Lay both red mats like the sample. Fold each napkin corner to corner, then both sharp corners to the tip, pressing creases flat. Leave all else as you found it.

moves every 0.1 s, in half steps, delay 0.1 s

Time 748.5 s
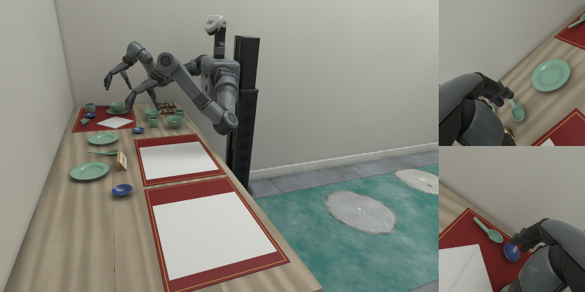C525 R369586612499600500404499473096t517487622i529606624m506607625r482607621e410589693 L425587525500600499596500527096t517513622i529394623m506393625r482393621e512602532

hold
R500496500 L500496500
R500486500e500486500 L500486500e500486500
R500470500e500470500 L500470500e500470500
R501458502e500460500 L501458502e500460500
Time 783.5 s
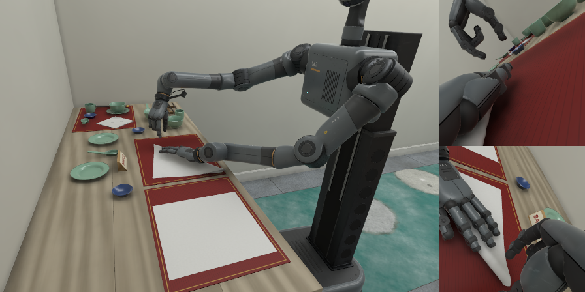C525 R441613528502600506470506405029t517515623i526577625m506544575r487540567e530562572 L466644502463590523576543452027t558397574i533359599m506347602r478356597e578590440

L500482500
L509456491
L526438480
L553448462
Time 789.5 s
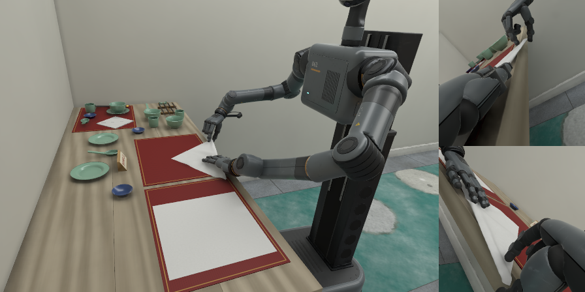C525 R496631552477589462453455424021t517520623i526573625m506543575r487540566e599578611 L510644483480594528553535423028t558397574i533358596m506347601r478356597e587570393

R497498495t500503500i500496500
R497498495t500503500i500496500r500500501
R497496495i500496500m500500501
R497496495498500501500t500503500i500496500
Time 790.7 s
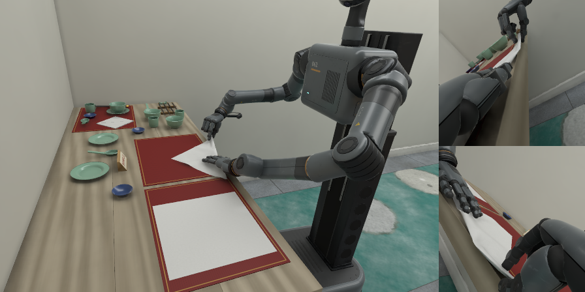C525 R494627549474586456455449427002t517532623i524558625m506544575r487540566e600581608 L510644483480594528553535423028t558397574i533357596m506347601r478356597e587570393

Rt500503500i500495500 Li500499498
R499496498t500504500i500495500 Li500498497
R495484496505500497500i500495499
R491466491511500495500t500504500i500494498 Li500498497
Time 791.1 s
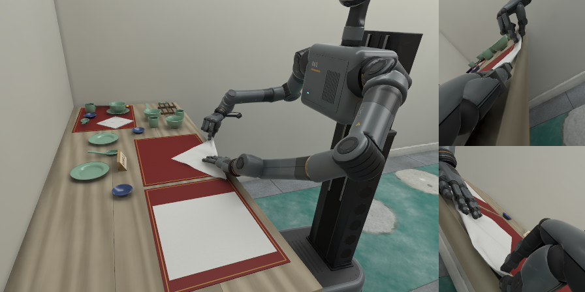C525 R494626548474586457455450426000t517536623i524552625m506544575r487540566e600581608 L510644483480594528553535423028t558397574i533357597m506347602r478356597e587570393

R486446485515500490500t500504500
R480430479520500487500t500505500 Li500498496
R475428468522500486500t500506500 Li500498496
R469434457521500485500t500504500i500499500 Li500498495
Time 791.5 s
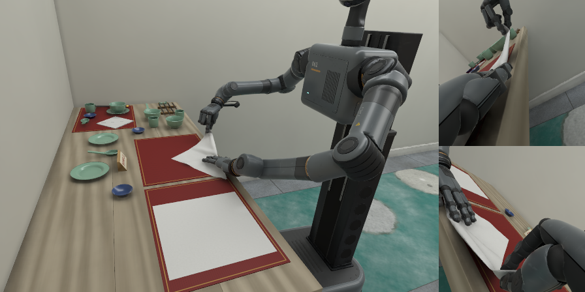C525 R491614545481593469452463420000t517537624i524551625m506544575r487540566e593572615 L510644483480594528553535423028t558397574i533357597m506347602r478356597e588570393

R461442450521500485500t501506498i500495498m500500499
R457452446521500485500t501511496i499489496m500500497r500500497 Li500498497m500504504
R453464439522500486500t502514495i499487495 Li500501502
R451474435522500486500m500500497r500500497
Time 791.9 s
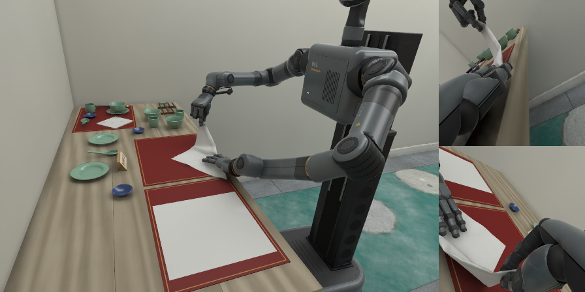C525 R484603534492599485449483416000t516538624i524551625m506544573r487540565e574564615 L510644483479594528553535423029t558397574i534355593m506347602r478356597e588570393

R451486431522500486500m500500497r500500497
R452498428520500487500m500500497r500500497
R453512430520500487500m500500497r500500497
R454522431520500487500m500500497r500500497
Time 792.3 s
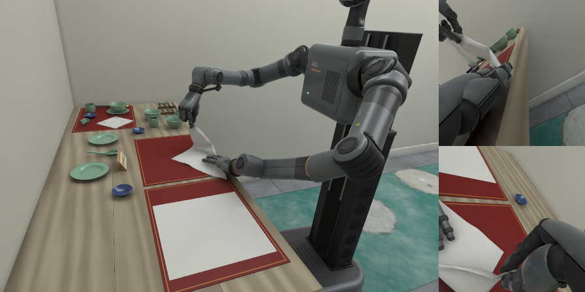C525 R474602520502600502448503415000t516538624i524551625m506544569r487540561e552564603 L510644483480594528553535423028t558397574i533357596m506347601r478356597e588570393

R456532435520500487500m500500497
R460540439521500489500m500500497r500501498
R470538455518500491500m500500497r500501498
R480528470512500494500
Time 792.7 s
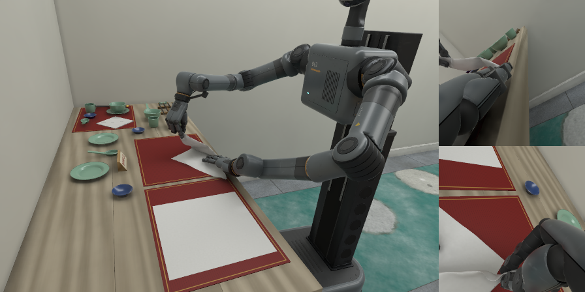C525 R465609507511598518449522417000t516539624i524551625m506544566r487541558e536565583 L510644483480594528553535423028t558397574i533357596m506347601r478356597e588570393

R490516485m500501498r500501499
hold
Rr500501499
hold
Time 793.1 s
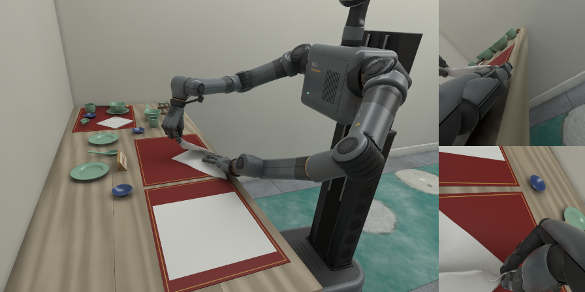C525 R464612505513597522449526418000t516539624i524551625m506545563r487542557e532565576 L510644483480594528553535423028t558397574i533357596m506347601r478356597e587570393

Rt502513496
Rt502507497i500494497m500499502r500500502
Rt501496499i501509501m500498507r500498506
Rt501488499i502515500m500500508r500499507
Rt501486500i502517500m500500509
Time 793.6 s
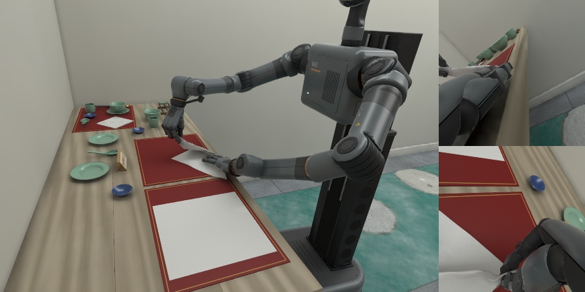C525 R464612505513597522449526418000t516539623i524552625m506544566r487542559e533565576 L510644483480594528553535423028t558397574i533357596m506347601r478356597e587570393

Ri501511499r500499505
Ri501504500r500499504
Rt500499500
R497498499
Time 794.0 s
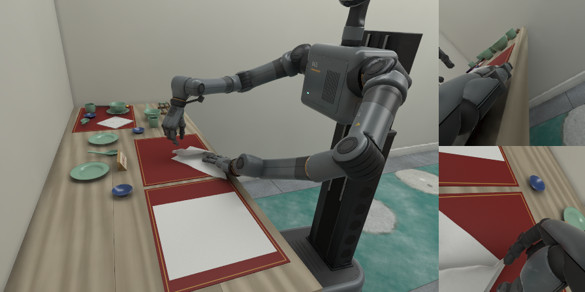C525 R464612505513597522449526418014t517525623i525568625m506544575r487540566e533565576 L510644483480594528553535423028t558397574i533357596m506347601r478356597e587570393

R492490493
R481482489
R457476504
R437474525 Lm500504505
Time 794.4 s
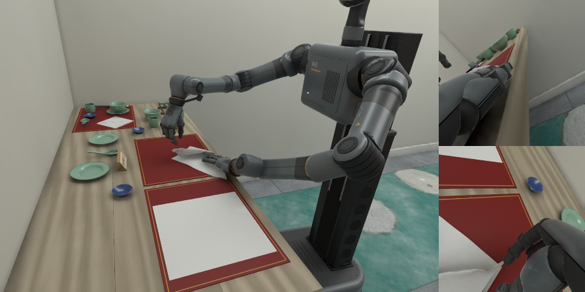C525 R462610503513597522449526418014t517525623i525568625m506544575r487540567e531564574 L510644483480594528553535423028t558397574i533357596m506347601r478356597e587570393

R438474554496498502500
R456478576493498504500
R493484591488498506500
R528490596487496509500 L501500502
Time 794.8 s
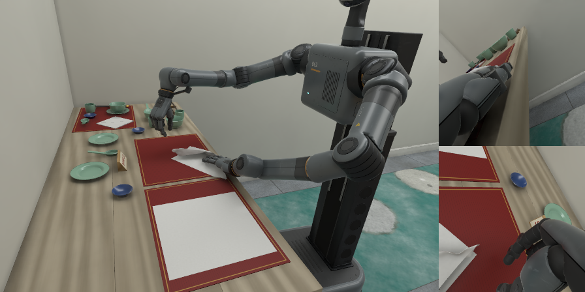C525 R449604513512597520450523417014t517525623i525568625m506544575r487540567e529559573 L510644483480594529553535423028t558397574i533357596m506347601r478356597e588570393

R546492595485494510500 L501488497
R552494593484494508500 L502474490
R550494589484496508500 L502454474m500503502
R546494582486496507500e572488576 L502442472m500498497
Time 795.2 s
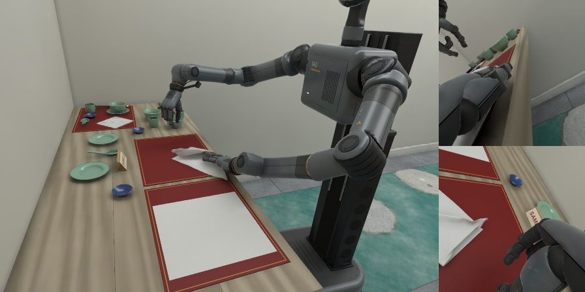C525 R457603534505599509452510413014t517525623i525568625m506544575r487540567e542561594 L510642482480594528553534423027t558397574i533357596m506350605r478356597e588568392

R535496561489496505500e554484553 L486448507501490502500m500496496
R522498538493498504500 L466462553505480504500m500496496
R510500520 L454484582507472505500
L446504588507470505500e514618598
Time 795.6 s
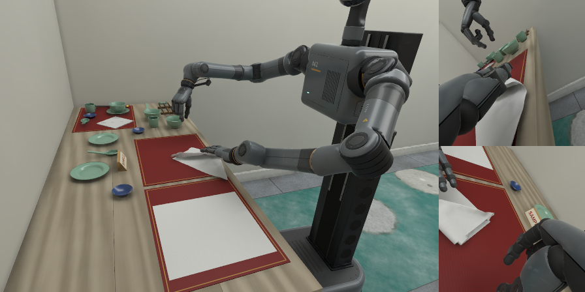C525 R464602547500600500454500411014t517525623i525567625m506544575r487540567e554559607 L507631484477593528558536427028t558397574i533357596m506347602r478356597e589568391

L448520587506468508500e518612619
L455532579506472508500e526598626
L473552552505482504500e528572604
L488566524502492504500e526544570
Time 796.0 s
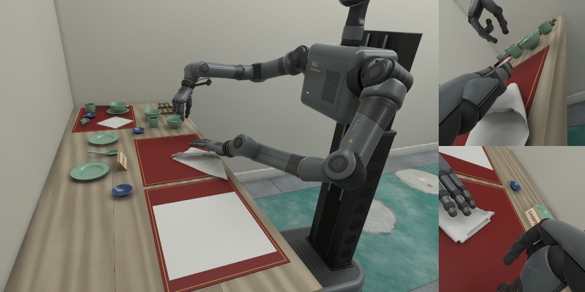C525 R464602548500600500454500411014t517525623i525567625m506544575r487540567e554558607 L496635502467591526571542443028t558397574i533357596m506347602r478356597e592591414

L496558506e520526544
L500536500501498502500e513514525
L500502500
L500472500
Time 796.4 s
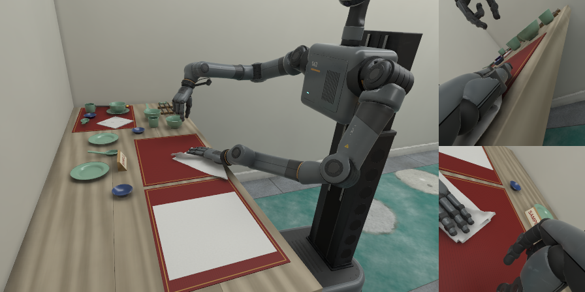C525 R464602548500600500454500411014t517525623i525567625m506544575r487540567e554558607 L494646505465590526572543446028t558397574i533357596m506347601r478356597e596597424

L503444496499500498500
L504426487497498495500
L511428461494490488500
L518442435487484480500
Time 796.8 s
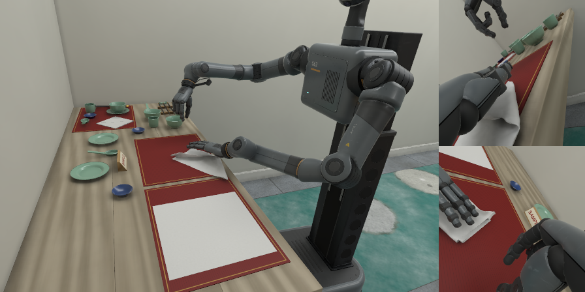C525 R464602548500600500454500411014t517525623i525567625m506544575r487540567e554558607 L494635503466591525573542446028t558397574i533357596m506347601r478356597e593594418

L524452418485482474500
L526456410485482471500
L525460409485480471500
L525462409483480471500
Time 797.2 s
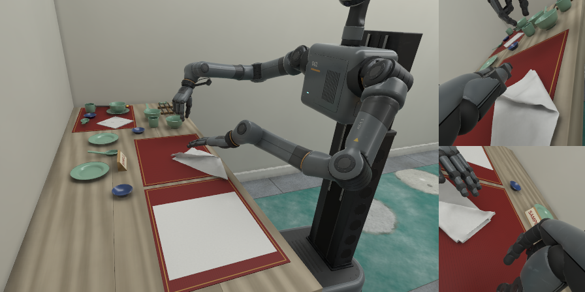C525 R464602548500600500454500411014t517525623i525567625m506544575r487540567e554558607 L500624487480597513586523454028t558397574i533357596m506347601r478356597e592585405

L526462410483480471500
L524464414485482471500
L517474433489486479500
L511482456493490486500e496472479
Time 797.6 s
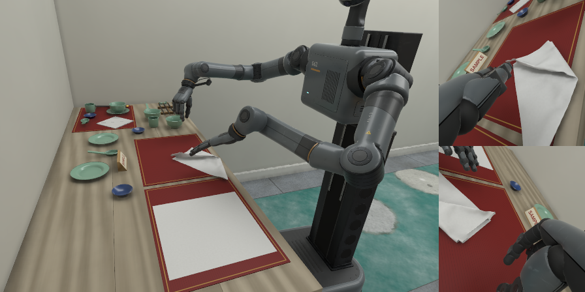C525 R464602548500600500454500411014t517525623i525567625m506544575r487540567e554558607 L507616467500600500594500466028t558397574i533357596m506347601r478356597e593576394

L505490479495494491500
hold
hold
hold
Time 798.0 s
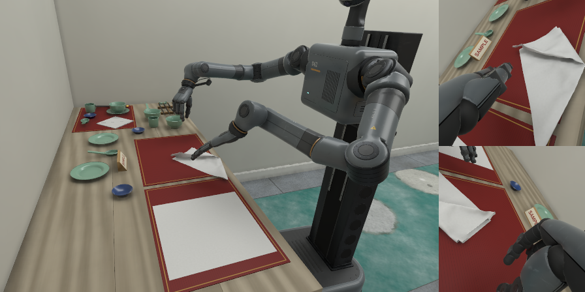C525 R464602548500600500454500411014t517525623i525567625m506544575r487540567e554558607 L509614461507600497595492471028t558397574i533357596m506347601r478356597e593572392

L499500498
Rt515504501i501510501m500500505r500500501
Rt539524493i503533498m500511531r500499515
Rt550543478i506558485m500554550r499526546
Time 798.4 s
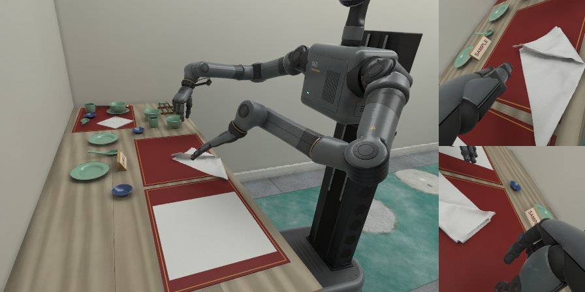C525 R464602548500600500454500411015t525527624i526573626m506544578r487540568e554558607 L508614461507600497595492471028t558397574i533357596m506347601r478356597e592572392

Rt536558462i507561473m500597528r494577546
Rt503559456i504537479m500597495r492597517
Rt486540470i502516488r493576489
Rt486519486i501508492
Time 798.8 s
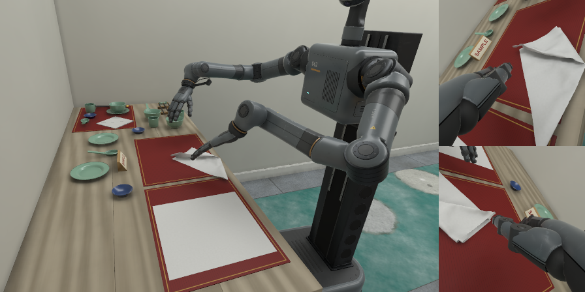C525 R464602548500600500454500411030t570592581i532636603m506642612r481621614e554558607 L508614461507600497595492471028t558397574i533357596m506347601r478356597e592572392

Rt493505497m500505494r499510491
Rr499507493
Lt510507504i499505506m500508507r500501501
Rm500501499 Lt522531520i498516516m500541523r502519514
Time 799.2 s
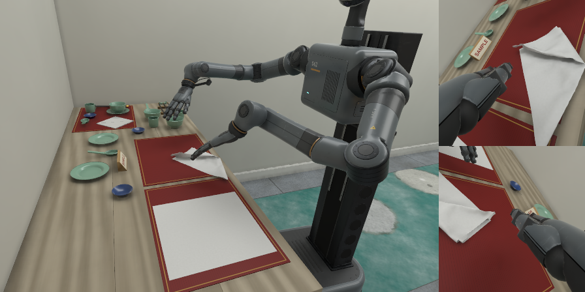C525 R464602548500600500454500411028t558603574i533642597m506652602r478643599e554558607 L508614461507600497595492471028t558397574i533357596m506347602r478356597e592572392

Lt515561538i497526522m500588511r507570519
Rr500501498 Lt482585545i497527519m500595473r509597487
Lt444588532i497523513m500566454r506580458
Rr500500499 Lt444561513m500524464r502537455
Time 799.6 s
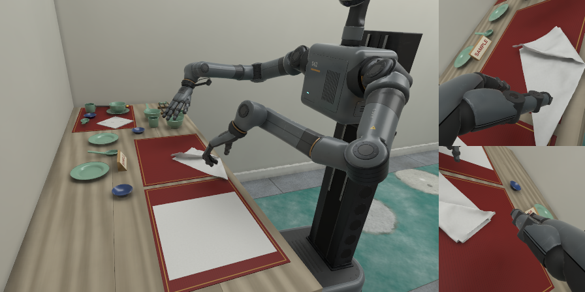C525 R464602548500600500454500411028t558603574i533643597m506653601r478645597e554558607 L508614461507600497595492471034t567466617i530385619m506445602r486442606e592572392

Rr500499501 Lt468532500i499507503
Lt488513497m500501494r500501493
Lt494505498r500500495
R502500499 L501502502t494494501i500502501m500500497
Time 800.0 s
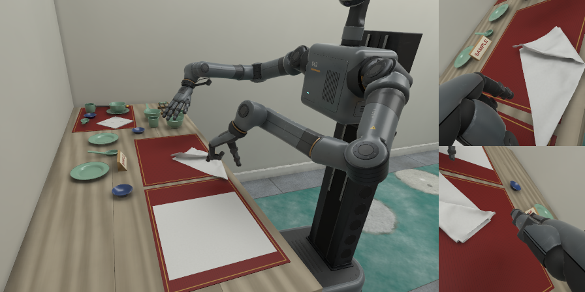C525 R464602548500600500454500411028t558603574i533643597m506653601r478644597e554558607 L508614461507600497595492471070t522512623i529394624m506456577r487460571e592572392

R513508495496498502500 L507506505t496489501i499507501
R528516488493498504500 L512512510t498486501i499511501r500500499
R550530479489498505500 L515516512t500487500i499511500
R571544473486496507500 L514516513t500488500i499512500
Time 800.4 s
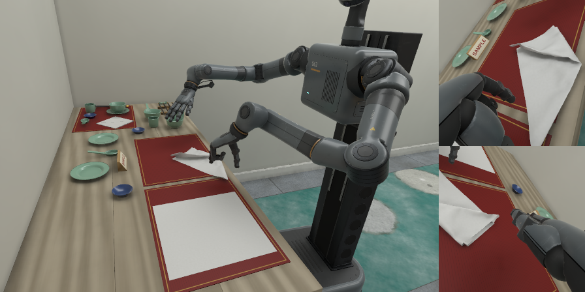C525 R468604546498600497455496411028t558603574i533643597m506653601r478644597e557559609 L510615463507600497595492471053t517500624i528404625m506456575r487460567e593573392

R584552466481494507500 L509510509t500487500i499512500
R586552465479494508500 Li499513500
R587556464480496510500 Li500502500m500500499r500500499
R586556463480496510500 Lt500492500i500504500m500500498r500499498
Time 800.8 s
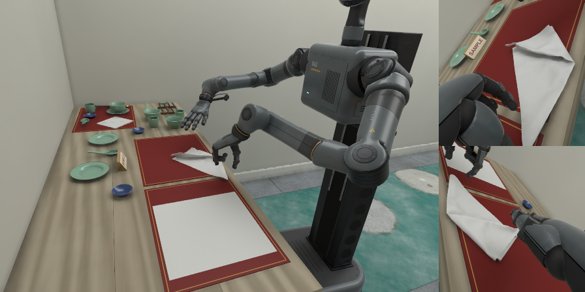C525 R486615538493598483459481411028t558603574i533643597m506653601r478644597e572564614 L511617464507600497595492471032t517486624i527419625m506456575r487460567e594574393

R583556465482494509500 L502500499t500499500i500503500m500500499r500499500
R576556468483494506500 Lt500502500
R552550478488496504500 L500500500t500503500i500501500m500500501r500500501
R526540489495498503500 Li500501500
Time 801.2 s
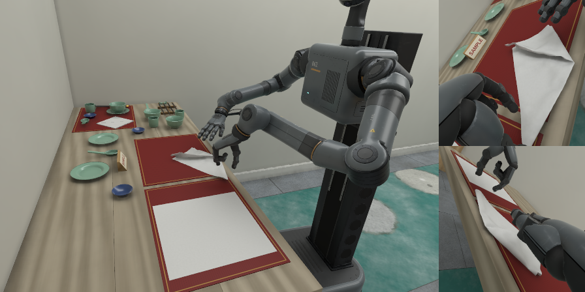C525 R503627531488594469463467413028t558603574i533643597m506653601r478644597e588570615 L512617464507600497595492471029t517485624i526422625m506456574r487459567e594574393

R507524496
R500508500
hold
hold
R502512499 L505512497
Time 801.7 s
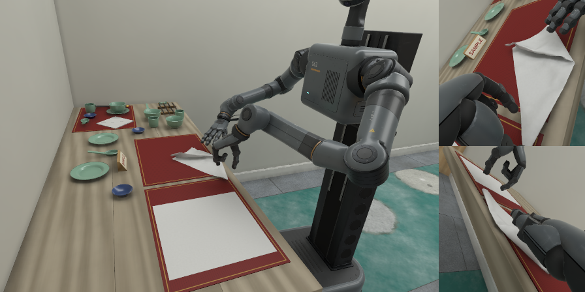C525 R505631530487594468464465413028t558603574i533643597m506653601r478644597e590573614 L511617464507600497595492471029t517485624i526422625m506456575r487459567e594574393

R503528501 L510526497
R503544501 L515542495
R503552501500498500500 L517548494
R504544500 L511542495
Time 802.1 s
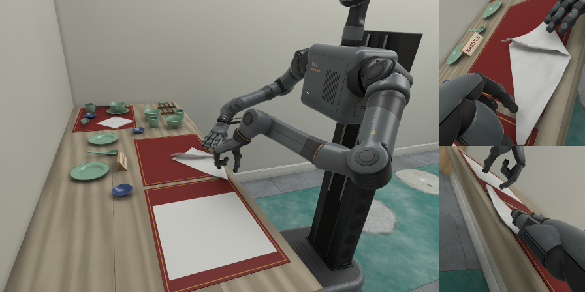C525 R505637530487594468464465413028t558603574i533643597m506653601r478644597e590575612 L513622464507600497595492471029t517485624i526422625m506456575r487459567e596576393

R503528501 L505528497
R496514500500496500500 L509512500
R488504499500488500500 L516504501
R482502500500482500500 L523502502
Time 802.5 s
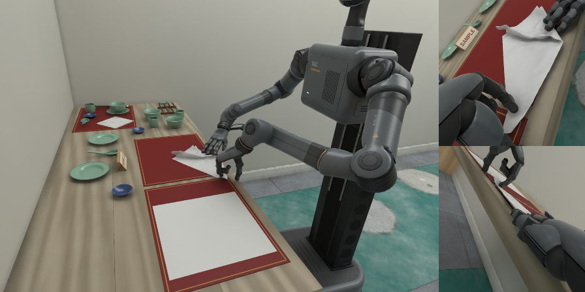C525 R505643530488594467466465413029t558603574i533643597m506654600r478645597e590578610 L515629463507600497595493471029t517485624i526422625m506456575r487459567e599578393

R477502498502478499500m500498502 L528504502499500503500i500501500
R476500497502476499500 L534510501505500513500
R475500495501474497500m500498503 L537514502507500523500i500502500
R477500494502474499500m500498503r500499501 L540516504510500529500
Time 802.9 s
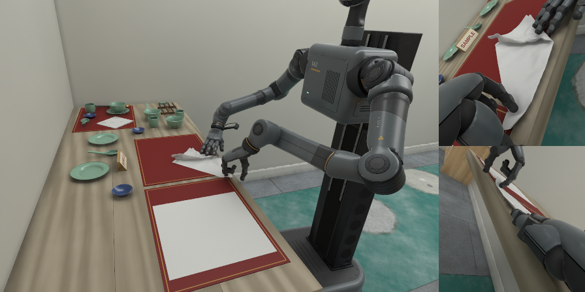C525 R501643530492594466480465408029t558603574i533643597m506654600r478645596e582580607 L521629464502600498595498470030t517485624i527421625m506456575r487459567e606579392

R476500492502476499500 L538516505510500529500i500505500
R481500494502482499500m500497503 L530514507510500529500e580516507
R487502496502486499500m500497503 L523514506511500530500t500497500e578520516
R493502499 L512510505510500533500t500498500i500502500e579526527
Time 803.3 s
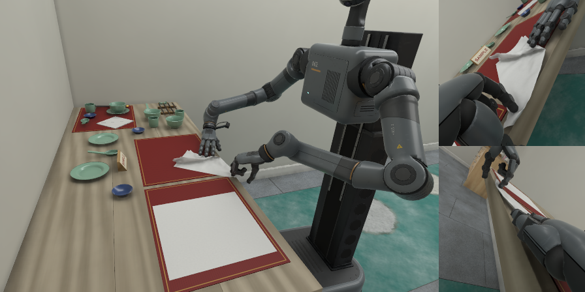C525 R497643528499594465497465406029t558603574i533643597m506653601r478644597e572581602 L527631465480598505593521471030t517485624i526421625m506456575r487459567e623583392

L504506503511500535500t500494499i499506499m500500498r500500498
L496502502511500530500t500496500i500505500m500500501r500501500
Rm500497503 L496504502507500523500t500498500i500503500m500500501
L495502503505500513500t500495499i499505499m500500499r500500499
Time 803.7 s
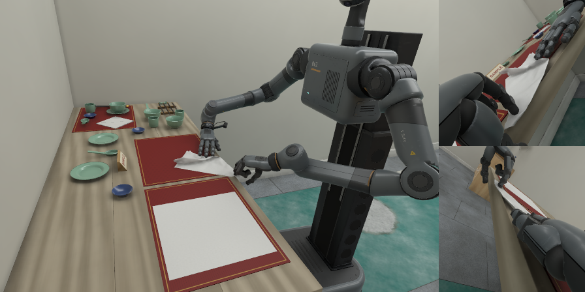C525 R496643528500594465500465406029t558603574i533643597m506653601r478644597e570582601 L528632466457590513586544473023t517481623i526426625m506456574r487460566e639589400

L495500503t500497500i500504500m500500499r500499500
L494498501t500497500i500504500m500499500
Rm500497504 L494498501t500498501i500503501m500500501r500500501
L493496504t500497500i500504500
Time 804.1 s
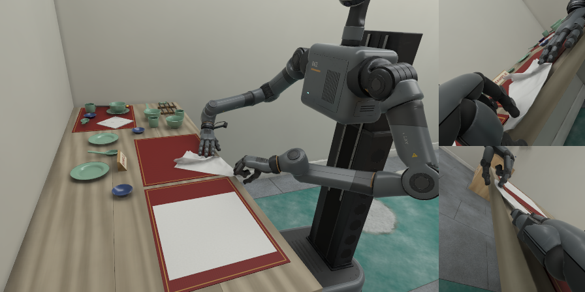C525 R496643528500594465500465406028t558603574i533643597m506653601r478644597e570582601 L527632467452587514583550474017t517477623i526431625m506456574r487459566e643592405

L493496504t500496500i500505500
L495494503t500496500i500505500
L496490502t500494500i500505500
L496488502t500496500i500505500
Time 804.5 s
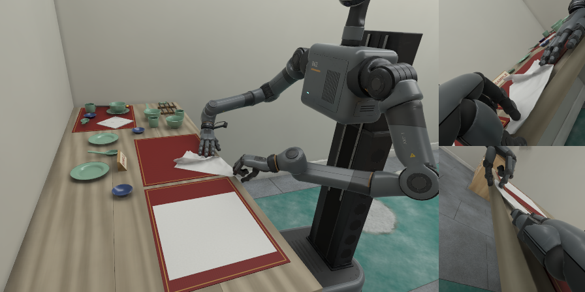C525 R496643528500594465500465406029t558603574i533643597m506653601r478644597e570582601 L525631468452587514583550474011t517473623i525436625m506456575r487460567e641592404

L495486503t500496500i500505500
L495490503t500496500i500505500
L495494503t500496500i500505500
Lt500496500i500505500
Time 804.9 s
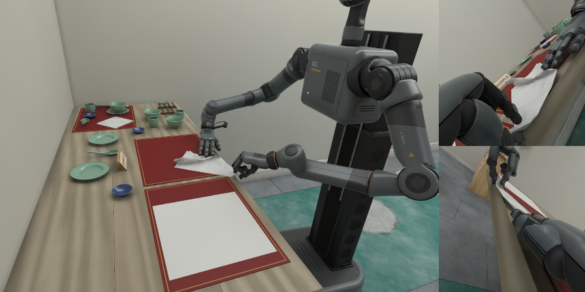C525 R496643528500594465500465406029t558603574i533643597m506653601r478644597e570582601 L525629468452587514583550474003t517468623i524442625m506456575r487460567e639591403

L496498500t500496500i500506500
Lt500496500i500506499
L498496501499500498500t500496500i500507498
L494482501497500495500t500496500
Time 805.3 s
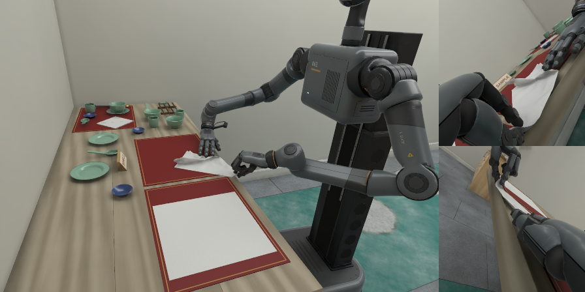C525 R496643528500594465500465406029t558603574i533643597m506653601r478644597e570582601 L524628468452587514583550474000t517464624i524448625m506456575r487460567e638591403

L487464502497500490500t500495500
L479444504494500483500t500494500
Rm500496504 L469430505493500477500t500493499
L459428507491500473500t501494498e383454465
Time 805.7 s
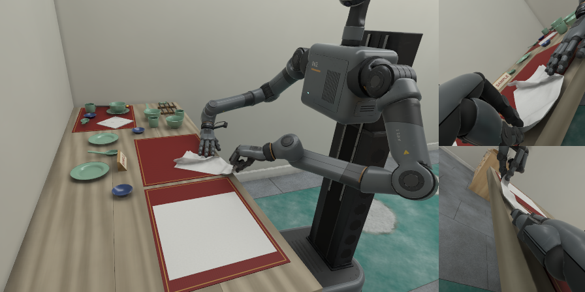C525 R496643528500594465500465406028t558603574i533643597m506653601r478644597e570582601 L521621469459590512586543474000t516462625i524449625m506456575r487460567e628587396

L450434512491500473500t501490497i499509497m500500497r500500498e376456482
L441442517491502473500t502486495i499513495r500500497
L433450518492502475500m500500497
L425460520492500475500m500500497r500500497
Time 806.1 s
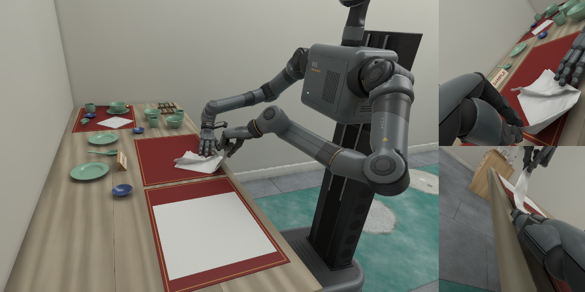C525 R496643528500594465500465406028t558603574i533643597m506653601r478644597e570582601 L511607470477597506593524471000t516461624i524449625m506456573r487460565e603578391

L421476522492500475500m500500497r500500497
L418488524492500475500m500500497
L418500524492500475500m500500497r500500497
L420512523493500477500m500500497
